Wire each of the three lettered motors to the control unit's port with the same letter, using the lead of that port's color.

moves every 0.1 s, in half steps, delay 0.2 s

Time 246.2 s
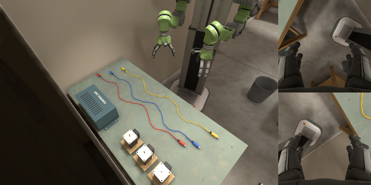C550 R531668477501600496400501496126t518426647i518574647m482574647r482426647e564636542 L588669434497600499516501599126t518574647i518426647m482426647r482574647e643634482

hold
R502500502 L500500502 B502501500
B509504499
B519508497
R500500494 B528512495
B537515494
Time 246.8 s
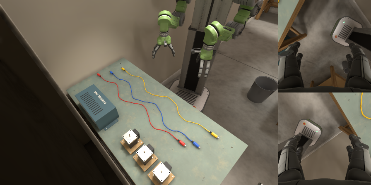C550 R531668476501600495400501496126t518426647i518574647m482574647r482426647e564636541 L587668433497600499516502599126t518574647i518426647m482426647r482574647e643634481

B545518493
B552521492
B556523491
B560525490
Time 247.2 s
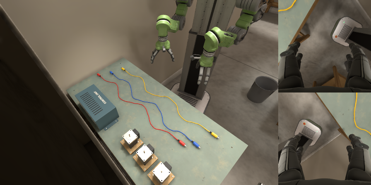C550 R527668460501600496400501498126t518426647i518574647m482574647r482426647e561636526 L582669416497600499518501598126t518574647i518426647m482426647r482574647e639634465

B562526490
B563526490
B562525490
B561524490
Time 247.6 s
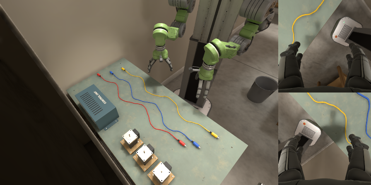C550 R520668435501600496400501501126t518426647i518574647m482574647r482426647e557636502 L575669390497600499521501598126t518574647i518426647m482426647r482574647e633634439

L500498502 B557523491
B552522492
B545519492
B538516493
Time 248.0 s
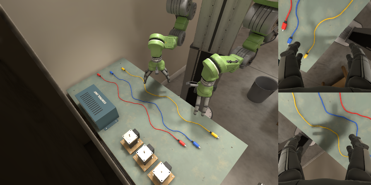C550 R513669411501600496400501503126t518426647i518574647m482574647r482426647e551636476 L566669364497600500523501597126t518574647i518426647m482426647r482574647e626634411

B529512495
B521509497
B511505498
hold
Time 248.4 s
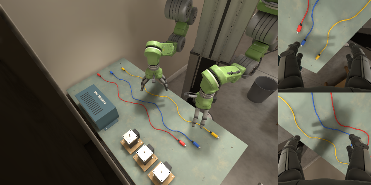C550 R508669397501600496400501505126t518426647i518574647m482574647r482426647e548636460 L561669349497600500525501597126t518574647i518426647m482426647r482574647e621634394

hold
hold
hold
hold
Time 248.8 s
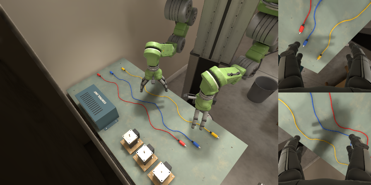C550 R508668396501600496400501505126t518426647i518574647m482574647r482426647e547636458 L560668348497600500525501597126t518574647i518426647m482426647r482574647e620634391

hold
hold
hold
hold
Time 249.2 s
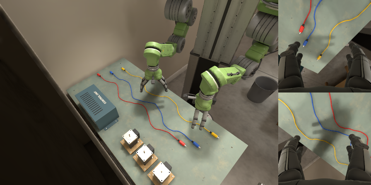C550 R508669396501600496400501505126t518426647i518574647m482574647r482426647e547636457 L560669348497600500525501597126t518574647i518426647m482426647r482574647e620634390

R492498488502496500500t500503500i500498500m500498500r500502500 L500500502498502502500t500497500i500503500m500503500r500497500
R477500469504492502500t500508500i500492500m500492500r500508500 L498500498496502502500t500492500i500509500m500509500r500491500
R456500445508486504500t500512500i500488500m500488500r500512500 L496502496494504504500t500488500i500512500m500512500r500488500
R440500434512482506500t500511500i500489500m500489500r500511500 L494504494492504506500t500489500i500511500m500511500r500489500
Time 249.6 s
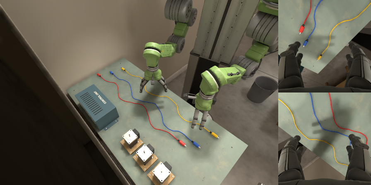C550 R506668394501600497400501503126t518428647i518572647m482572647r482428647e546636456 L560669348496600499526502596126t518572647i518428647m482428647r482572647e620634390

R422498442516476508500t500508499i500490499m500490499r500511499 L490504492490506508500t500492500i500511500m500511500r500489500
R413498462516472510500t500506500i500489500m500489500r500511500e448484425 L490504490488508508500t500494500i500511500m500511500r500489500e502512502
R408498497516470512500t500504500i500489500m500489500r500511500 L490506492486510508500t500495500i500511500m500511500r500489500
R409498531514470512500t500505500i500488500m500488500r500512500 L488506494486510510500t500495500i500511500m500511500r500489500
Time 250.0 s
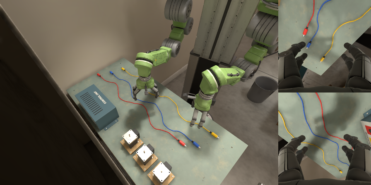C550 R493669382497600507401498489101t518441647i518558647m482558647r482442647e536631441 L558669346492599493529509595101t518559647i518442647m482442647r482558647e621638391

R416498560514472512500t500507500i500489500m500489500r500511500 L488504494486510512500t500493500i500511500m500511500r500489500
R422500576512476512500t500508500i500489500m500489500r500511500 L488504492486510512500t500492500i500511500m500511500r500489500
R426504580510478512500t500509500i500495500m500495500r500505500 L488506490486508512500t500491500i500505500m500505500r500495500
R428506580510480512500t500509500i500495500m500495500r500504500 L488508488488510512500t500491500i500505500m500505500r500495500
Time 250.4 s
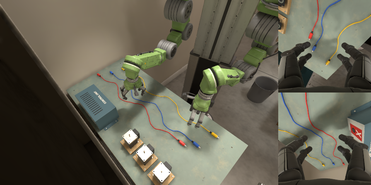C550 R473669391487598517406493467078t518449647i518543647m482543647r482457647e530630436 L555671344483597483536522591078t518550647i518457647m482457647r482543647e623643393

R428508582510482512500t500509500r500502500 L488508486488510510500t500491500
R428508582510482510500t500501500i500492499m500492499r500508499 L486508486486510510500t500499500i500508499m500508499r500492499
R428508584510482510500t500514498i500474495m500474495r500526495 L486506488486510510500t500486497i500526494m500526494r500474494
R430508584508484510500t500501500i500498500m500498500r500502500 L486508488486512510500t500499500i500501500m500501500r500499500
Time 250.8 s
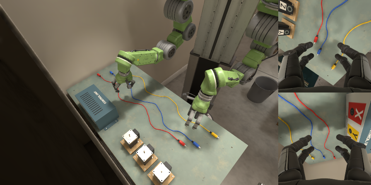C550 R457670408478595521412490454063t518459647i518538647m482538647r482462647e529634440 L551673340474594477540533586063t518541647i518462647m482462647r482538647e625648394

R430508584508486512500t500502500i500507501m500507501r500494501 L484508486488512510500t500499500i500493501m500493501r500507501
R430510584508486512500i500514502m500514502r500486502 L482508485488514508500
R430510584508486510500t500499500 L482508483488516504500
R430512584506486510500 L482508483490516502500
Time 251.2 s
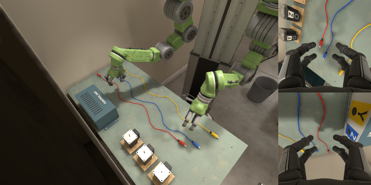C550 R444672422471593523417488445055t518462647i518534647m482534647r482466647e527637443 L548674338466590472544541580056t518538647i518466646m482466646r482534646e626650395

R430512582506486510500 L480510483492516498500
R432514582506486510500 L480512483492518496500
R432516582506484510500e480508517 L480516483492516494500
R432520582506484512500e481506519 L482522485494514496500
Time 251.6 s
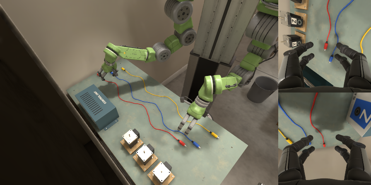C550 R429675439463590524424486436060t518462646i518538647m482538647r482462647e523641445 L543676334463588470553546571061t518539647i518462647m482462647r482538647e625652394

R434524578506484510500 L484524488496512498500
R442528568504484510500 L490524490498510498500
R455526549502486508500 L494518492498506500500
R473526531502488506500 L498514496
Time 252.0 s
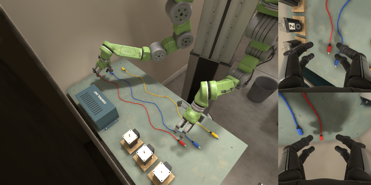C550 R414679455456587523433485428060t518462646i518538647m482538647r482462647e518642449 L539681331462588471561547564061t518539647i518462647m482462647r482538647e621653392

R488514514 L500506498
R500504506500498502500 L502502500500502500500
R504498502
hold
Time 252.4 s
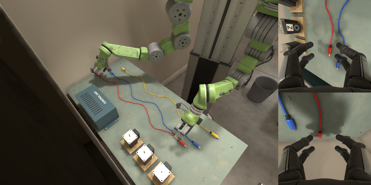C550 R409684460452585521438484423060t518462646i518538647m482538647r482462647e515644451 L538683330462588471562548562061t518539647i518462647m482462647r482538647e621654391

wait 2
L504498502
R504496500
L504498500
hold
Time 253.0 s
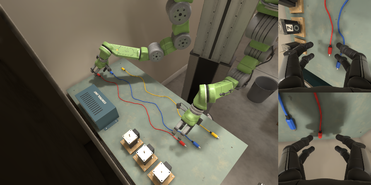C550 R409684460452585521438484423060t518462646i518538647m482538647r482462647e515644451 L538684330462588471563548562061t518539647i518462647m482462647r482538647e621654391

hold
hold
R500504504496502494500t500505500i500495500m500495500r500505500 L502504500504500494500t500495500i500505500m500505500r500495500
R498508506494504486500 L500508498508500490500
R496514506489504478500t500505500i500495500m500495500r500505500 L498514494514500484500t500495500i500505500m500505500r500495500
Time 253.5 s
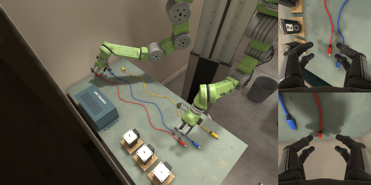C550 R409683460452585521438484423060t518462646i518538647m482538647r482462647e515644451 L538683330462588471563548562061t518539647i518462647m482462647r482538647e621654391

R494518506487504472500t500505500i500495500m500495500r500505500 L496518492517500478500t500495500i500505500m500505500r500495500
R494520508485506470500t500505500i500495500m500495500r500505500 L496522492519498475500t500495500i500505500m500505500r500495500
R494522510485506468500t500505500i500495500m500495500r500505500 L496524492519498475500t500495500i500505500m500505500r500495500
R494524510485506468500t500505500i500495500m500495500r500505500 L498528494519500473500t500495500i500505500m500505500r500495500
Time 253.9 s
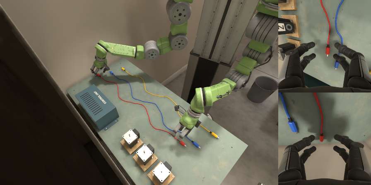C550 R408687461465592516434487426049t518467647i518533647m482533647r482467647e507640452 L538687329472594479567535565051t518533647i518467647m482467647r482533647e614652386

R494524510485504470500t500505500i500495500m500495500r500505500 L498528494517500476500t500495500i500505500m500505500r500495500
R496528508485502472500t500505500i500495500m500495500r500505500 L498530494515500478500t500495500i500505500m500505500r500495500
R498530508487502476500t500505500i500495500m500495500r500505500 L500530494513498482500t500495500i500505500m500505500r500495500
R500526504492502484500t500505500i500495500m500495500r500505500 L500526496510498488500t500495500i500505500m500505500r500495500
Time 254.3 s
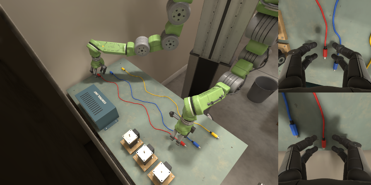C550 R407693463489599506429496430036t518475647i518526647m482526647r482473647e489631456 L537693328492599493571510569037t518526647i518473647m482473647r482527647e601647376

R502520502496502490500t500505500i500495500m500495500r500505500 L502522500506500494500t500495500i500505500m500505500r500495500
R504510502t500505500i500495500m500495500r500505500 L504514500t500495500i500505500m500505500r500495500
Rt500505500i500495500m500495500r500505500 Lt500495500i500505500m500505500r500495500
Rt500505500i500495500m500495500r500505500 Lt500495500i500505500m500505500r500495500
